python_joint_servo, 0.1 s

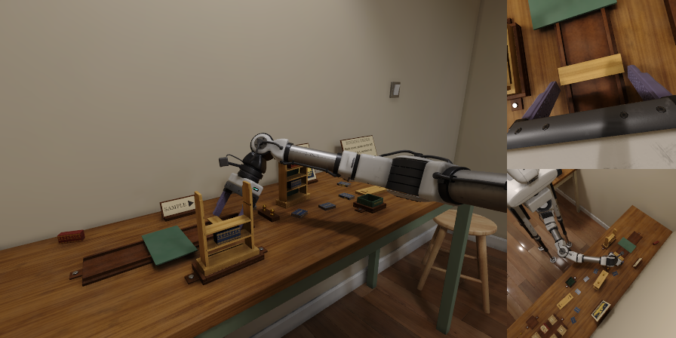R joints 27 79 -73 63 -77 80 -57, 892 158 845, 0 59 -81, 100 -1 -1, 110. Torso joints 552. Base. Camera 324 429 1142, 82 -52 -25, -55 -84 -4
arm.servo_j([0.479, 1.387, -1.280, 1.092, -1.344, 1.395, -0.996])
arm.gripper.move(0.110)
torso.move(0.552)
base.move(0.000, 0.000, 0.000)

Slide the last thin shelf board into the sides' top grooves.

arm.servo_j([0.483, 1.374, -1.286, 1.096, -1.350, 1.385, -1.002])
